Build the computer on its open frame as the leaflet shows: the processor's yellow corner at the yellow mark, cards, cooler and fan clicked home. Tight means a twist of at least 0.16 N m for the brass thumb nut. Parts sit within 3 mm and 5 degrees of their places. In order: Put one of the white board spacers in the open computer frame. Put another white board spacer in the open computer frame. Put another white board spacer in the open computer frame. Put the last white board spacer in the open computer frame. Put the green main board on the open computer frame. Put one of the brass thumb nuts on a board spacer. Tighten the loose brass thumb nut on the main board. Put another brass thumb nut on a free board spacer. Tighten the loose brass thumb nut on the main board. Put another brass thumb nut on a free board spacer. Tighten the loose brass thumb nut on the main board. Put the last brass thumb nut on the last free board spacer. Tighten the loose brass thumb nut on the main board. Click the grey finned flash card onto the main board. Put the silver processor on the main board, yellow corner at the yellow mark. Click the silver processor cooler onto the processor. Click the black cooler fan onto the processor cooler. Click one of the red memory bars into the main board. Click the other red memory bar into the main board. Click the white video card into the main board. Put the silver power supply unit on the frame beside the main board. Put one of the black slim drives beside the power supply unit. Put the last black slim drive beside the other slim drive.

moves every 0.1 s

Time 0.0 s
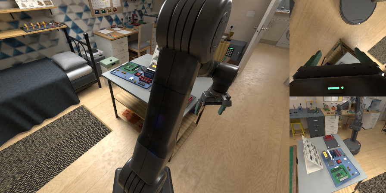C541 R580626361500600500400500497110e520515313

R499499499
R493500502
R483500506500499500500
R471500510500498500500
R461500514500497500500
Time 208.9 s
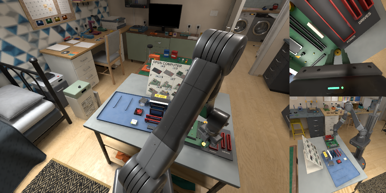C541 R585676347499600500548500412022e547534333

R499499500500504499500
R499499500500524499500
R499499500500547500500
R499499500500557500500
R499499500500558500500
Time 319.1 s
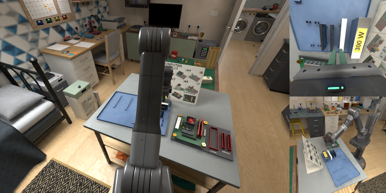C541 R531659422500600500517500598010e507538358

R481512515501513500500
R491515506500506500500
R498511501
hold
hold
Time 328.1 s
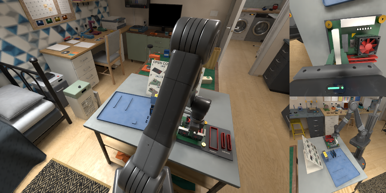C541 R567668360500600500538499592018e531527335

R499498499
R499497499
hold
hold
R499498499
R499499499
R499500499
hold
hold
R499500499500500500535
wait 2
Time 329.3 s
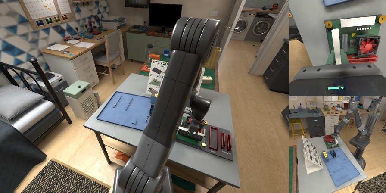C541 R567668360500600500538500592018e531527335

hold
hold
hold
hold
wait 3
R499489500
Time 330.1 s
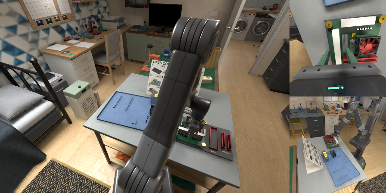C541 R567668360500600500538500592053e531527335

R498478503
R494469512
R488468523500499500500
R481479538500498500500
R476492551500498501500
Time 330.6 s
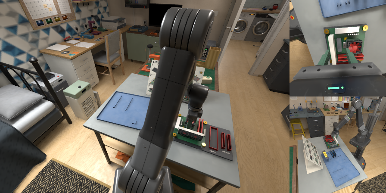C541 R562654370500600500537499593053e522522331

R473501557500498501500
R473503558500498500500
R473504558500498500500
R473504557501498500500
R473504557501498500500
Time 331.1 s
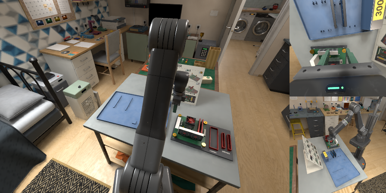C541 R548656402500600500534500594053e515530347

R473504557501498500500
R473504557501498501500
R474504555500498501500
R477503549500498500500
R480504542501498500500
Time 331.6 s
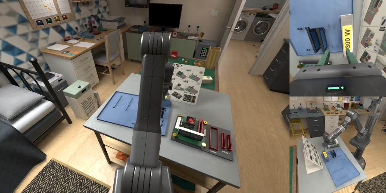C541 R534658432500600499530501595053e508543363

R487507528
R493510516
R497507507
hold
hold
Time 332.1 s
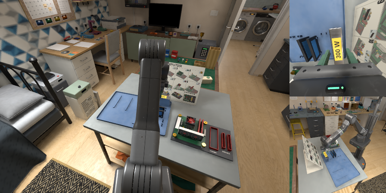C541 R530662441500600500529500596053e507550369

hold
hold
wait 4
R500512499500499500500
R500524499
R500526499500499499500
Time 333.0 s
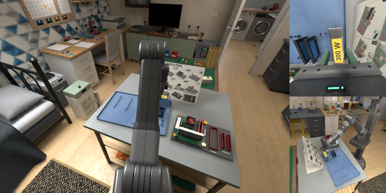C541 R530667441500600500528500596053e507553371

R500519499
R499510499
hold
hold
hold
R500500499500500500460
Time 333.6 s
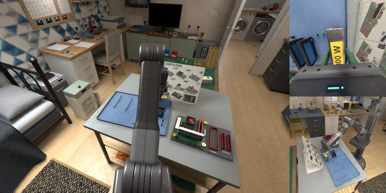C541 R530673441500600500528500596053e507555373

R500500499500500500460
R500499499500500500460
hold
R499499499500500500460
R499499499500500500490
R499499499500500500490
R499499499500500500490
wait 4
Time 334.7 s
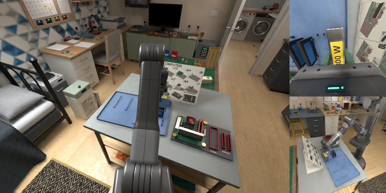C541 R530673441500600500528500596040e507555373

R500488499
R500476499
R503462497501498500500
R509454490501495500500
R521458477500489500500
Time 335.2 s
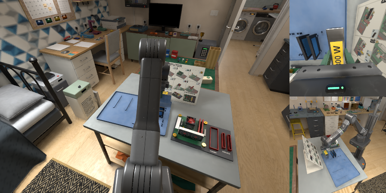C541 R532660439500600500524500597040e507547366

R533468465500483500500
R540479457500479500500
R542485454500477500500
R542488454500476500500
R542487454499476500500
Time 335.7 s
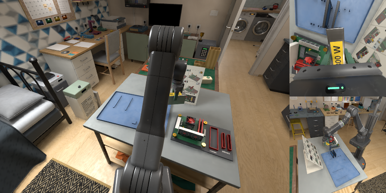C541 R553649417500600501485499599040e517535352

R542487454499477500500
R543488454500477500500
R543488454500476499500
R542488453500476499500
R542490453500477500500
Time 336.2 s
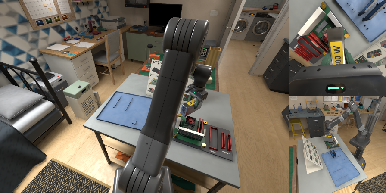C541 R576644392500600500443500582040e527528338

R543492453500477500500
R543494454500476499500
R542498454500476499500
R539509456499478500500
R535522462499481500500
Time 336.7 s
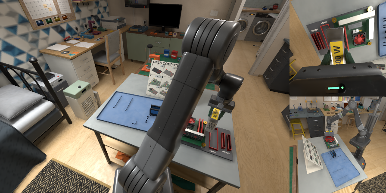C541 R597643370500600501415499553040e539527328

R523533475500487499500
R511537487500494499500
R503531495500498500500
R500522498500499500500
R499511499
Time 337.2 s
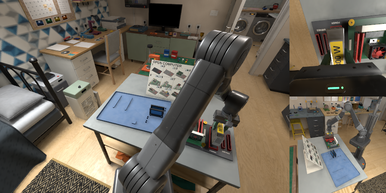C541 R606662361500600500407500538040e550535332

hold
hold
hold
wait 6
R499503498
R499508498
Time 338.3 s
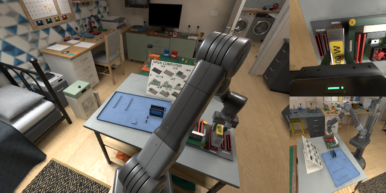C541 R606664361500600500407500538040e551536333

R499507499
R500502499
R499501499
R499502499
hold
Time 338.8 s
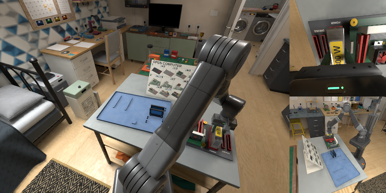C541 R606668361500600500407500538040e552538334

hold
hold
R499502499
R499506499
R499504499
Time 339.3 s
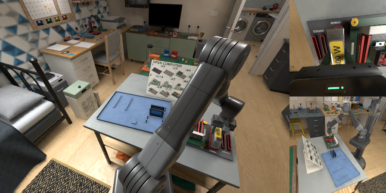C541 R606670361500600500407500538040e553539335

hold
hold
R499500499500500500510
R499500499500500500507
hold
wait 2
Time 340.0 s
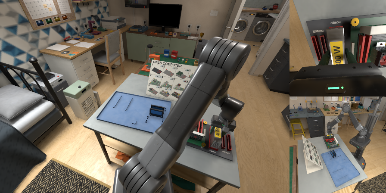C541 R606671361500600500407500538050e554540336

hold
hold
hold
R499489500
R499478500
R497467500500501500500
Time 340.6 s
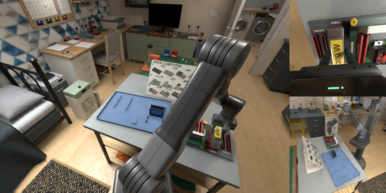C541 R606668361500600500407500538047e552537334

R493462502500503500500
R481461510500509500500
R467466518500516500500
R455481524500521500500
R449496526500524500500
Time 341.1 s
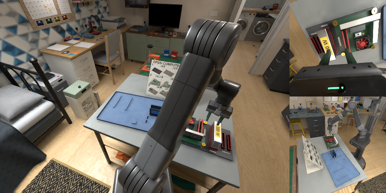C541 R593649368501600500418500558047e537527330

R448504528500525501500
R448506528500526501500
R447507528500526500500
R447507528500525500500
R447506528501525500500
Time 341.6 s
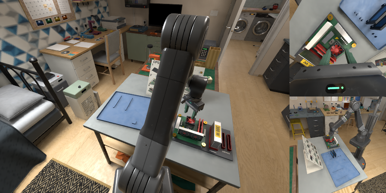C541 R565653384501600499454501589047e523526337

R447507528501526501500
R447507528501526501500
R448507528500525500500
R448506527500525500500
R450507526501524501500
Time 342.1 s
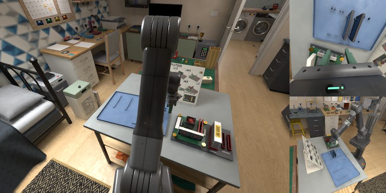C541 R536657399501600499501501600047e509528345

R457507523501521501500
R465509519501517500500
R478513511501511500500
R490515505501505501500
R498511501500502501500
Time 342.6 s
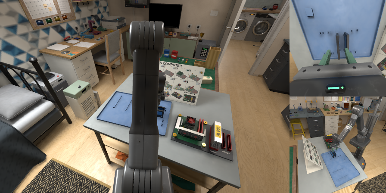C541 R521663408500600500527500596047e501533352

hold
hold
hold
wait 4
R500499498500500500474
hold
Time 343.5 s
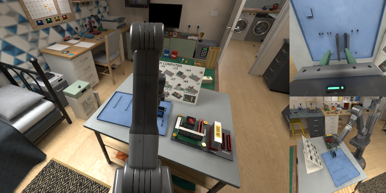C541 R521664408500600500528500596047e501533353

hold
hold
R500500500
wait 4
R500499499
hold
hold
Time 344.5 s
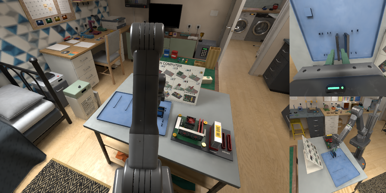C541 R521664408500600500528500596021e502533353

R500510499
R501519499
R501520500
R500514500
R500507499
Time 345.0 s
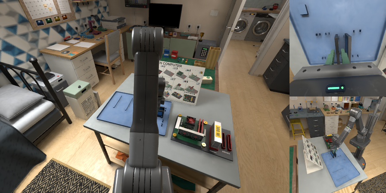C541 R521672408500600500528500596021e502538358

hold
hold
hold
R499500499501500500479
hold
R500499499500500500500
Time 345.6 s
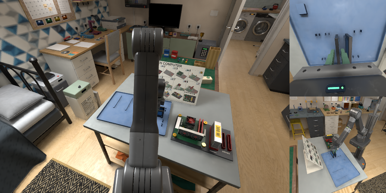C541 R521673408500600500528500596018e502538358

hold
hold
hold
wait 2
R500488499
R500476499
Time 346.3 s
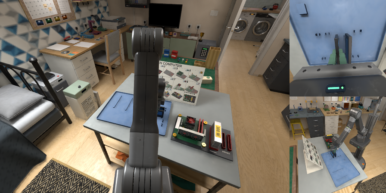C541 R521672408500600500528500596009e502537357

R504464497500498500500
R511458493500495500500
R527462485500489500500
R542470477500482500500
R551480472500478500500
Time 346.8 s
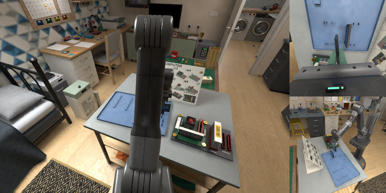C541 R532652402500600501511499599009e507526343

R554488470500477500500
R556491469499476499500
R556491469500476499500
R556491469500476499500
R556491469499476499500
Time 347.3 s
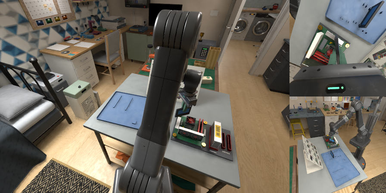C541 R562647386499600501467499594009e521523334

R556491469499476499500
R556491469500476499500
R556491469500475499500
R556491469500475499500
R556492470500476499500
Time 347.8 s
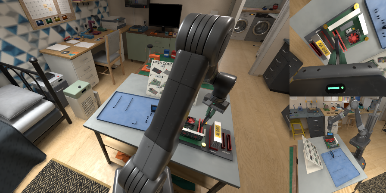C541 R593642369500600501428499570009e535525327

R555495470499477499500
R550509472499478500500
R543525476500481500500
R527537485500488499500
R512541493500494499500
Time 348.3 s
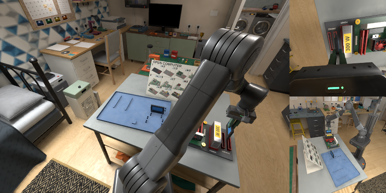C541 R617650356499600500408499540009e551533327

R502535498
R499525499
R499512500
R499504500
hold
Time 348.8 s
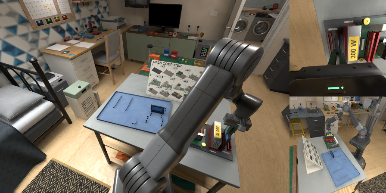C541 R618662356500600500408500538009e557539330

hold
hold
hold
hold
R498498500
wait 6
R499505499
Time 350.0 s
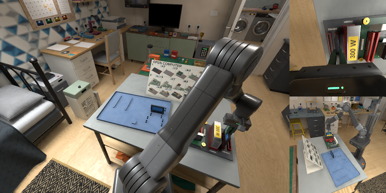C541 R618662356500600500408500538009e557539330

R499510499500501499500
R500509499
R499505499
R499504499
R499504499
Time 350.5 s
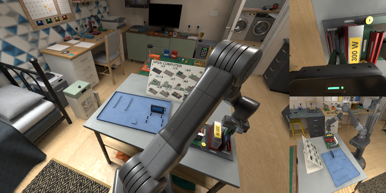C541 R618666356500600500408500539009e558541331

R499503499
hold
hold
hold
R499503499
R499507499
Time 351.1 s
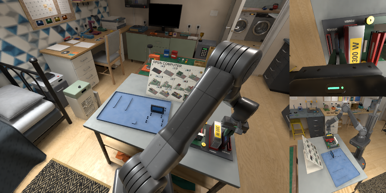C541 R618668356500600500408500539009e559542332

R499508500
R500505500
R499502499
R499500499
hold
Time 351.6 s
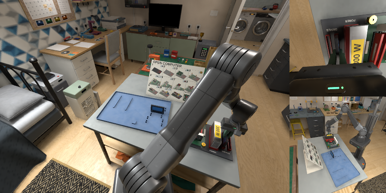C541 R618671356500600500408500539009e560543333

hold
R499500499500500500512
hold
hold
hold
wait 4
